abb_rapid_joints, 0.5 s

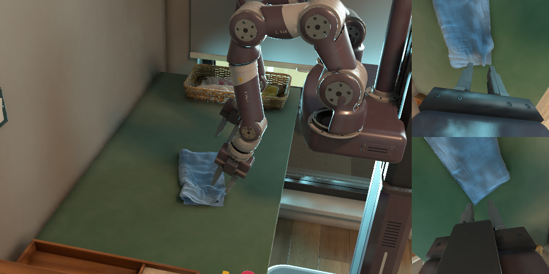R joints -16 47 33 114 0 -38 -68, 388 -99 854, 39 10 -91, 92 -13 38, 34. L joints -7 25 64 103 -1 -32 91, 340 155 856, 34 -5 -94, -93 11 -34, 34. Torso joints 804. Base. Camera 127 1312 1744, 19 -83 -53, -97 -24 2
T_ROB_R: MoveAbsJ [-15.5,46.8,32.8,114.0,0.4,-37.7,-68.4], vmax, fine, tool0;
T_ROB_R: g_MoveTo 33.9;
T_ROB_L: MoveAbsJ [-6.7,25.2,63.9,103.0,-0.8,-32.3,90.6], vmax, fine, tool0;
T_ROB_L: g_MoveTo 33.6;
Set_torso [803.7];
Set_base [0.0,0.0,0.0];

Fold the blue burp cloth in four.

T_ROB_R: MoveAbsJ [-15.8,44.6,29.7,114.4,1.1,-27.0,-49.2], vmax, fine, tool0;
T_ROB_L: MoveAbsJ [-6.7,22.2,60.9,105.5,-1.3,-25.7,71.6], vmax, fine, tool0;
